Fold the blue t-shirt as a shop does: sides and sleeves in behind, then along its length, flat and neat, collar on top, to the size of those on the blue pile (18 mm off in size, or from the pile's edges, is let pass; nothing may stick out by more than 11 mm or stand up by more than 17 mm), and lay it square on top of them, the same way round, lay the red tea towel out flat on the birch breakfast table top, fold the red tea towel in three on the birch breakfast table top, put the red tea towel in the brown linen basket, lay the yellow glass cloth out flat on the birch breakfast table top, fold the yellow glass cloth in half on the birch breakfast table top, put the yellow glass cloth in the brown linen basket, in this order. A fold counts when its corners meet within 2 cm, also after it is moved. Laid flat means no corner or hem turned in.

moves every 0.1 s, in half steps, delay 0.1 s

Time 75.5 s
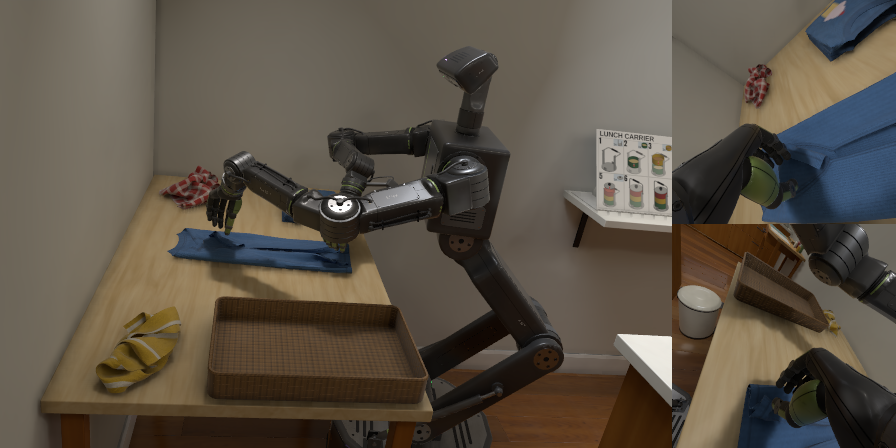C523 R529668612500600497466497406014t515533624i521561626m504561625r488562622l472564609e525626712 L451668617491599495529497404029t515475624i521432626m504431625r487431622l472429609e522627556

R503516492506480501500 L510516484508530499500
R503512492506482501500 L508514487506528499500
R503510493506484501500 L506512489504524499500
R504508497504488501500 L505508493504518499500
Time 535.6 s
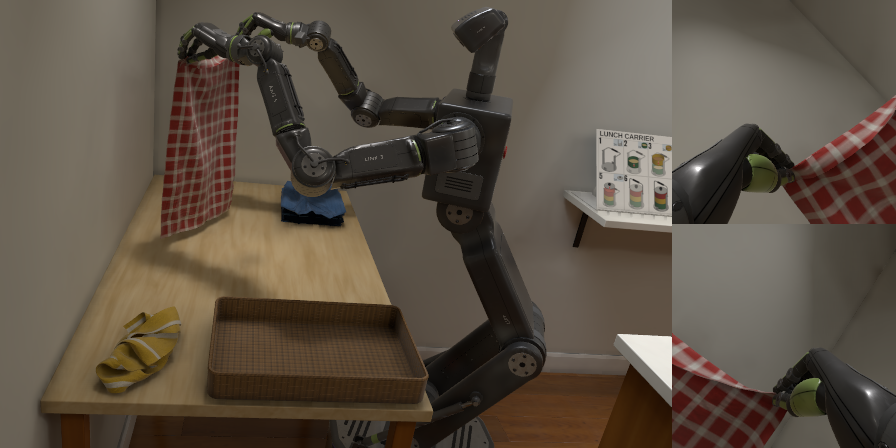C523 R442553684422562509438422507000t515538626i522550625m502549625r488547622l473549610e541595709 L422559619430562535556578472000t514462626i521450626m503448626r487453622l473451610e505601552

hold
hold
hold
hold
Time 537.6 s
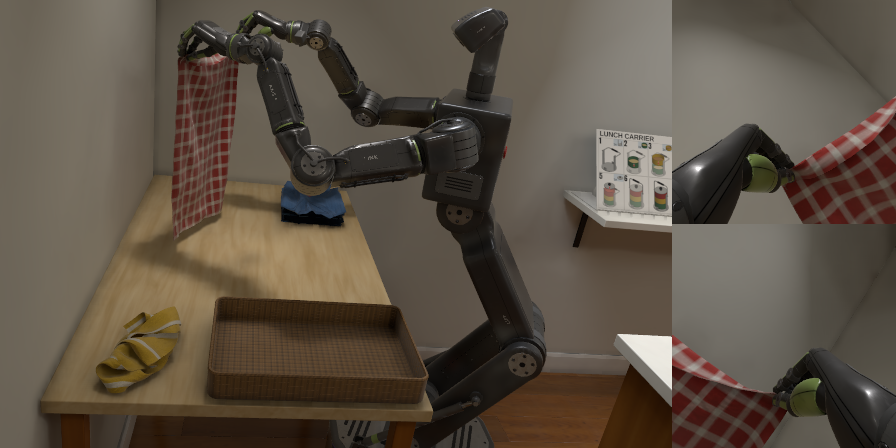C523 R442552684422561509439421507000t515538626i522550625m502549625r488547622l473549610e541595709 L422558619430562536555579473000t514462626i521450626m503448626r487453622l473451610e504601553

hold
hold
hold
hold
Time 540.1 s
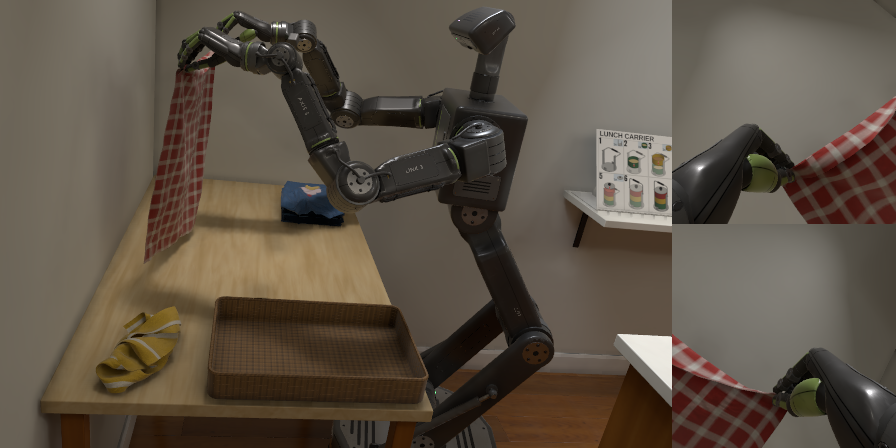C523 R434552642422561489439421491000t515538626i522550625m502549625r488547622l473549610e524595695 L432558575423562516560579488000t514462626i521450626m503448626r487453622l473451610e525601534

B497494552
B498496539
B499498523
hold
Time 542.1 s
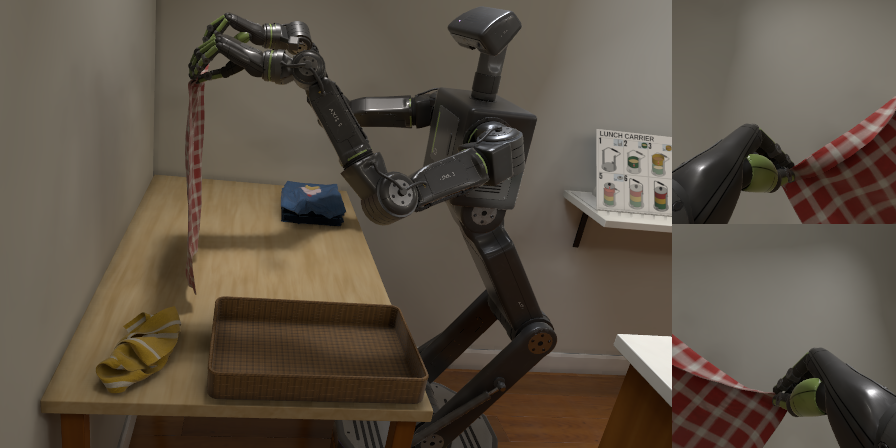C523 R434552619424561477441421482000t515538626i522550625m502549626r488547622l473549610e514595682 L441558552421562505562579497000t514462626i521450626m503448626r487453622l473451610e543601524

hold
hold
hold
hold
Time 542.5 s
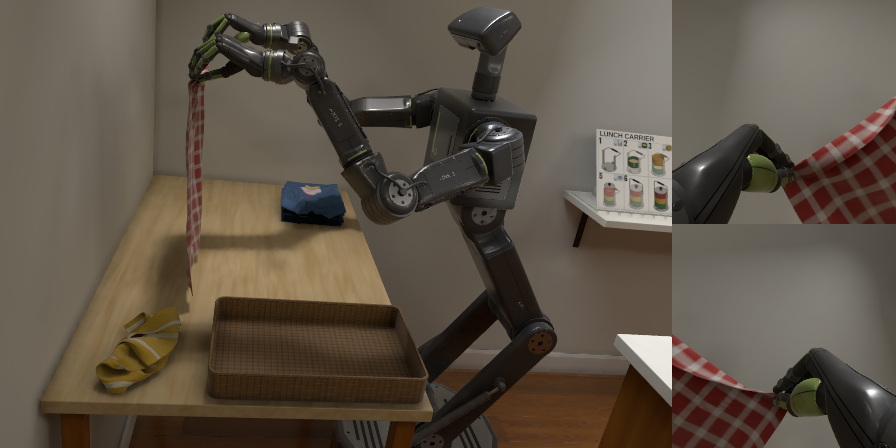C523 R434552619424561477441421482000t515538626i522550625m502549626r488547622l473549610e514595682 L442558552421562505562579497000t514462626i521450626m503448626r487453622l473451610e543601524

hold
hold
hold
hold
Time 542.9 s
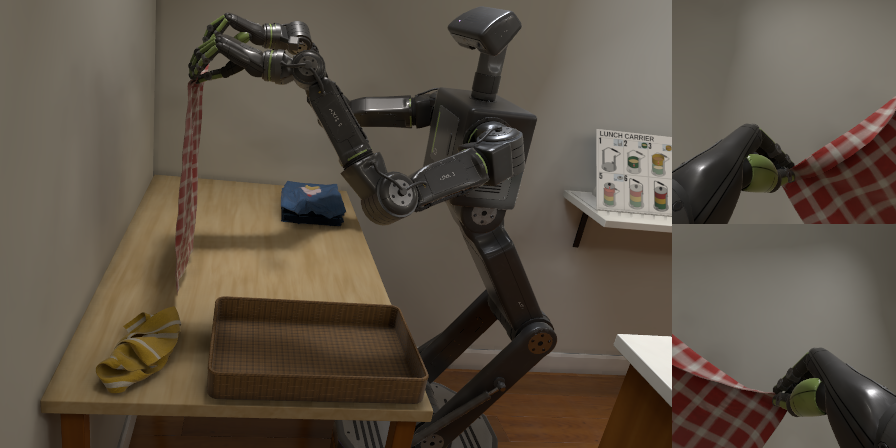C523 R434552619424561477441421482000t515538626i522550625m502549626r488547622l473549610e514595682 L441558552421562505562579497000t514462626i521450626m503448626r487453622l473451610e543601524

hold
hold
hold
hold
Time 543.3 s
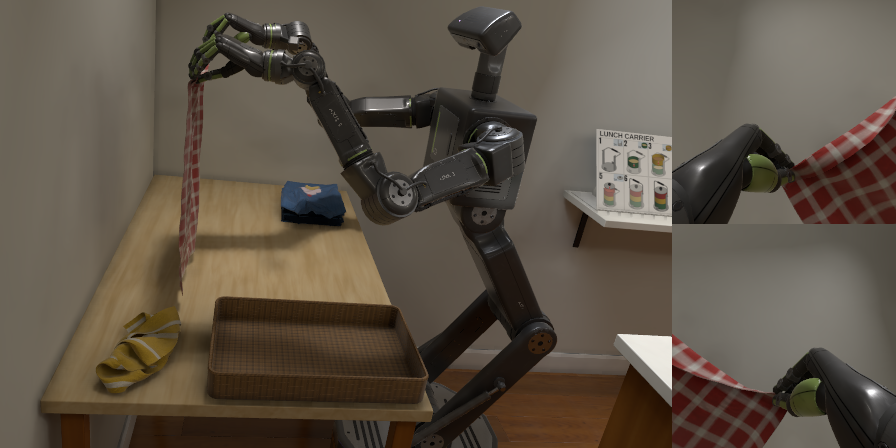C523 R434552619424561477441421482000t515538626i522550625m502549626r488547622l473549610e514595682 L441558552421562505562579497000t514462626i521450626m503448626r487453622l473451610e543601524

hold
hold
hold
hold
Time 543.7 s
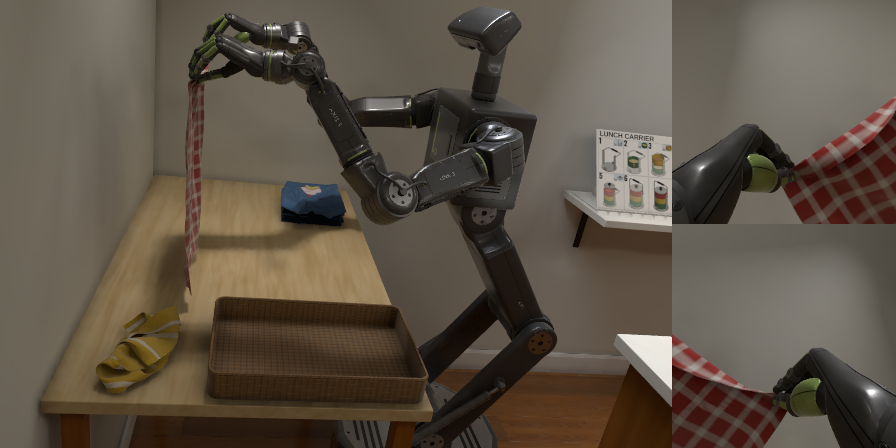C523 R434552619424561477441421482000t515538626i522550625m502549626r488547622l473549610e514595682 L441558552421562505562579497000t514462626i521450626m503448626r487453622l473451610e543601524

hold
hold
hold
hold
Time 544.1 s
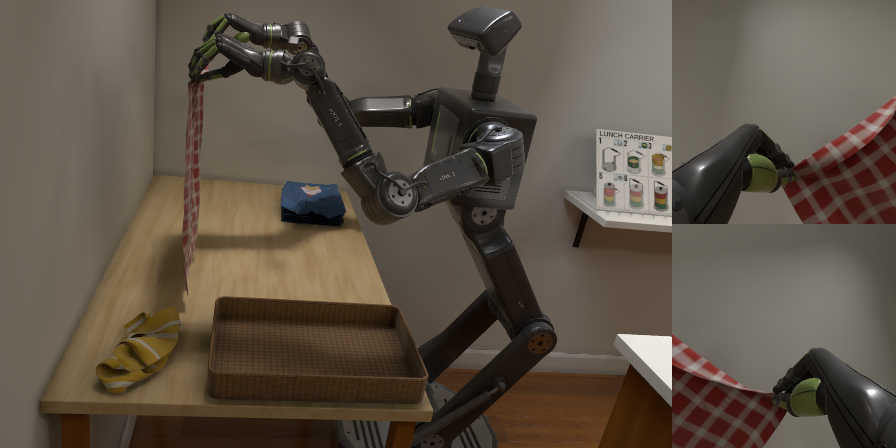C523 R434552619424561477441421482000t515538626i522550625m502549626r488547622l473549610e514595682 L441558552421562505562579497000t514462626i521450626m503448626r487453622l473451610e543601524

hold
hold
hold
hold
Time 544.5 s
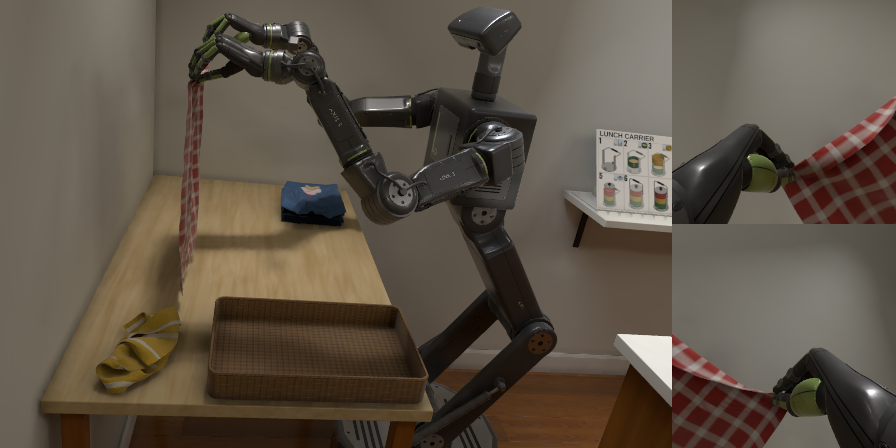C523 R434552619424561477441421482000t515538626i522550625m502549626r488547622l473549610e514595682 L441558552421562505562579497000t514462626i521450626m503448626r487453622l473451610e543601524

hold
R497498507 L497498508500500502500
R490498514499500504500 L490498514501500504500
R479498523497500507500 L479498521499498506500
R470500529497502507500 L470498527499498506500
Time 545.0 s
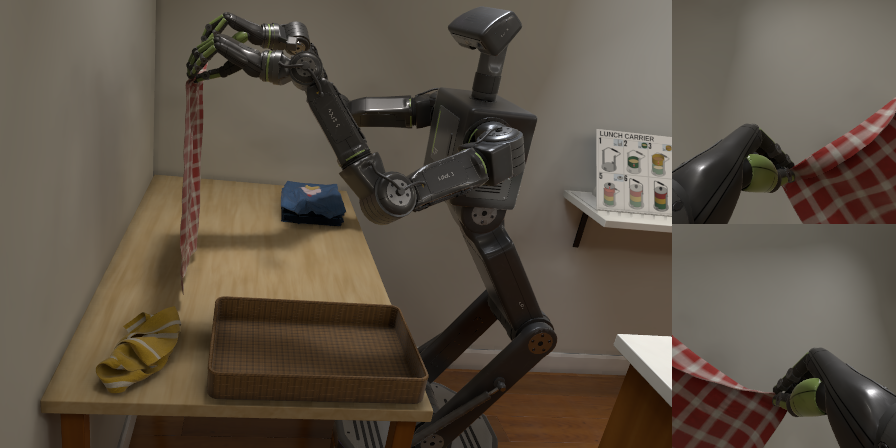C523 R432552620423560477443420482000t515538626i522550625m502549626r488547622l473549610e514595682 L440558553420560505560580497000t514462626i521450626m503448626r487453622l473451610e542601525

R458500532497502508500 L460498532499498510500
R452500533497502510500 L454498533500498512500
R450500534496502511500 L452498531500498512500
R450500532496502513500 L450498530500498512500
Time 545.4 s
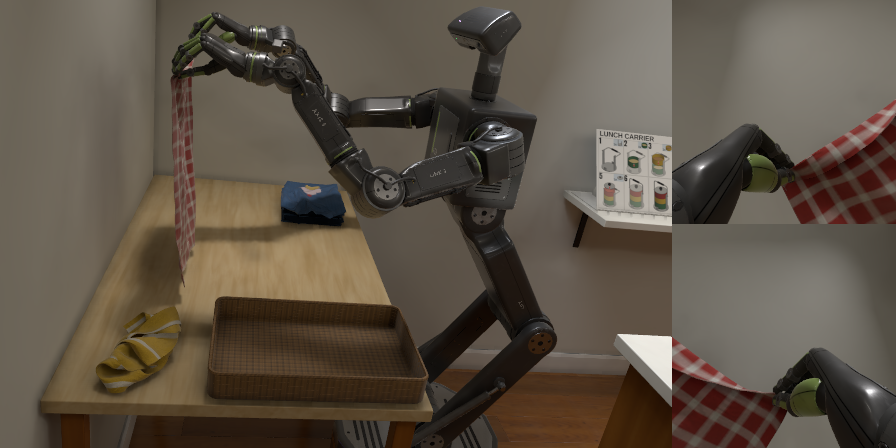C523 R423552626420556477447417484000t515538626i522550625m502549625r488547622l473549610e515596684 L431558559417556503556583498000t514462626i521450626m503448626r487453622l473451610e538601532

R451502527496504513500 L449502528500496512500
R459506522497504510500 L457506524500496512500
R494514515 L494514517501498506500
R534524509502500498500 L534524509502500498500
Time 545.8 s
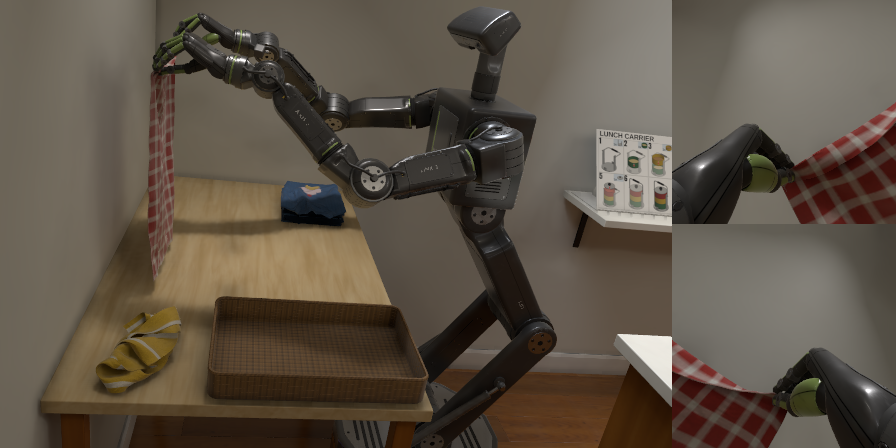C523 R412553632416549477453413488000t515538626i522550625m502549625r488547622l473549610e514596684 L420559565413549502548587499000t514462626i521450626m503448626r487453622l473451610e533601542

R553530506503500493500 L553530502501500492500
R557530504503500492500 L555530504499500490500
R552532507503500490500 L551534505499500490500
R548534507503500490500e512524527 L546536507501500490500
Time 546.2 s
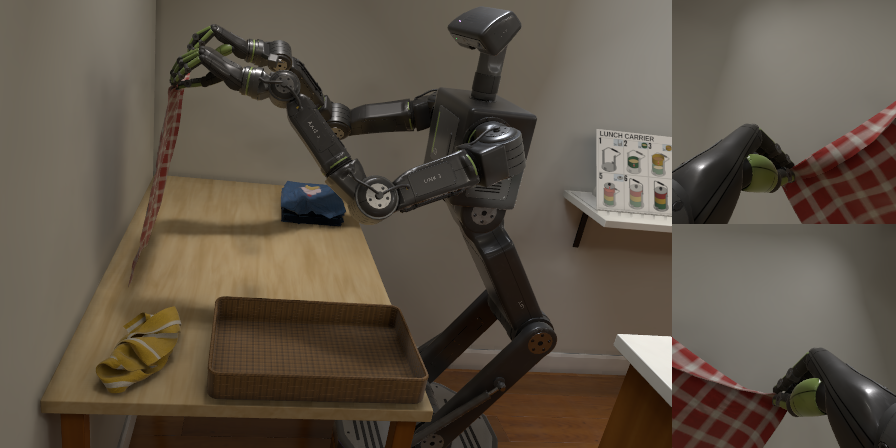C523 R422560633418552478449415486000t515538626i522550625m502549626r488547622l473549610e517603689 L430566566415553501553585499000t514462626i521450626m503448626r487453622l473451610e537608539

R547536505503500492500e514526528 L544536508501500490500
R549538505503498492500 L546534507501500490500
R549538505503498490500 L547534505499502490500
R548536507503498490500 L545536505499502490500
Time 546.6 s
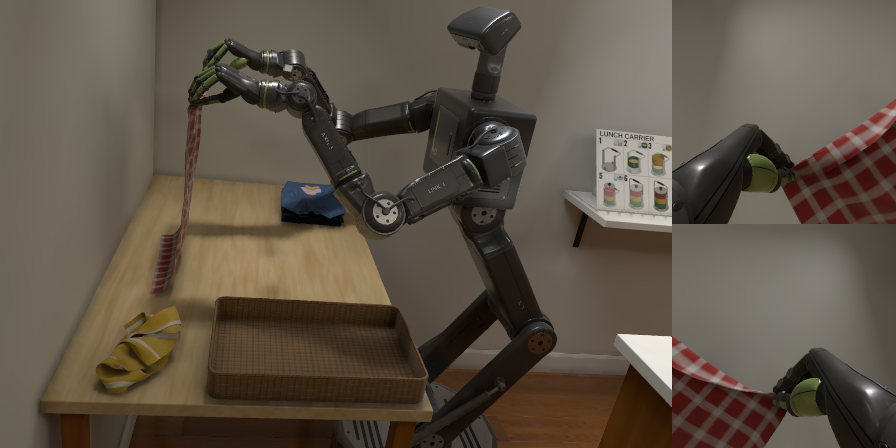C523 R431568635421557479445418485000t515538626i522550625m502549626r488547622l473549610e520610695 L438574568419558502558581499000t514462626i521450626m503448626r487453622l473451610e542615536

R547536505503498490500 L543538506501502490500e523520480
R545538505503500490500 L543538506501500490500
R545540505503500492500 L543536506501500492500
R545540505503498492500 L543538506499502492500
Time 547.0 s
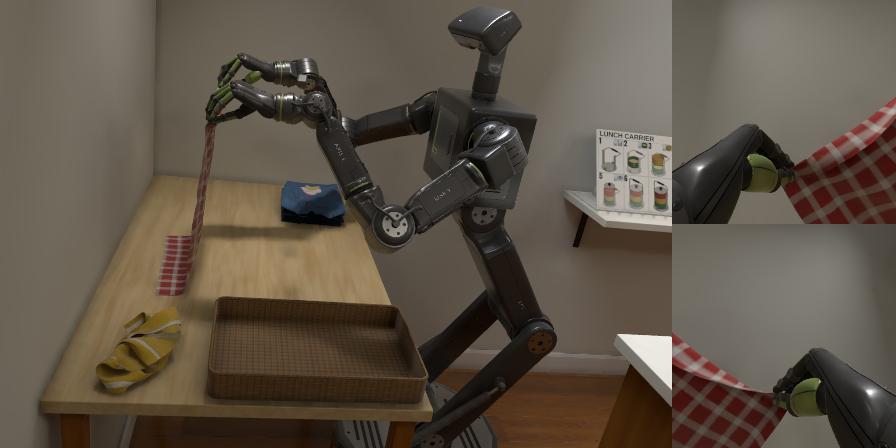C523 R441577636426564479439423483000t515538626i522550626m502549626r488547622l473549610e524615699 L448582569423564502564577498000t514462626i521449626m503448626r487453622l473451610e547620532

R545538505503498492500 L543538506499502490500
R545538505503500492500 L541538506501500490500
R545540505503500490500 L541538506501500490500
R545540505503498490500 L541540506499502492500
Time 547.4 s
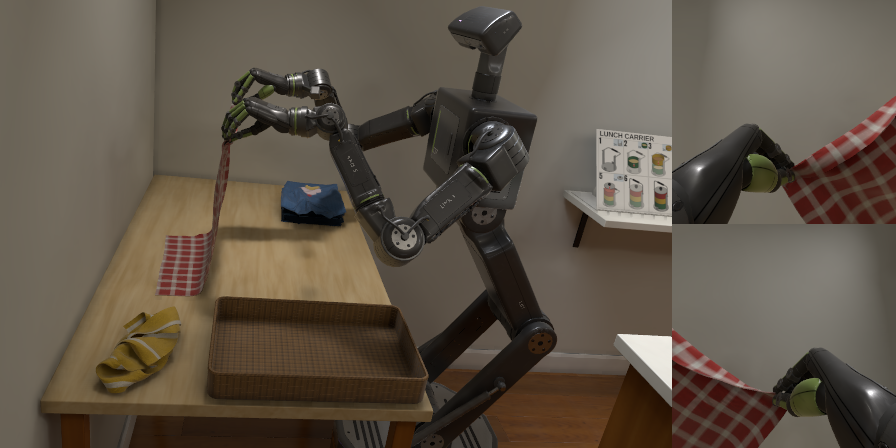C523 R451587637430569480434427481000t515538626i522550626m502549626r488547622l473549610e528621703 L458592570428569503569572498000t514462626i521449626m503448626r487453622l473451610e552626529

R545540505503498492500 L541540504499502492500
R543542506503500492500 L541540504501500490500
R543542504503500492500 L541540506501500490500
R543542506503500492500e521516521 L541542506499500492500
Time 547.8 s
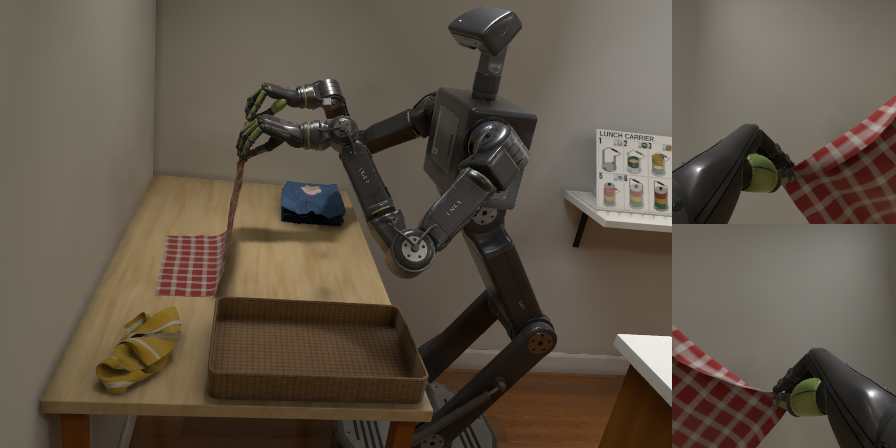C523 R461597638435574481429432480000t515538626i522550626m502549626r488547622l473549610e533626707 L466601571433574503574567497000t514462626i521449626m503448626r487453622l473451610e559631527

R543542506503500492500 L541542504499500492500
R543542506503500492500 L541542504499502490500
R541544504503498492500 L539540506499502490500
R541544504503498492500 L539542506501500492500e533512489
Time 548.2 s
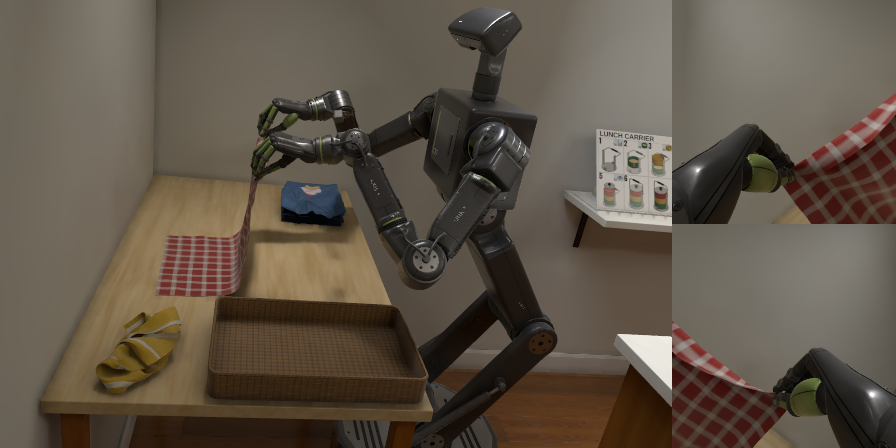C523 R470606639440578482425437478000t515538626i522550626m502549626r488547622l473549610e538630711 L475611572437578503578563496000t514462626i521449626m503448626r487453622l473451610e565635525

R539542504503500492500 L537542505501500492500e535512489
R537540505503500493500 L537540505499500492500
R533536503501500494500 L531534504499500494500
R527528504501500494500 L525528504499500494500
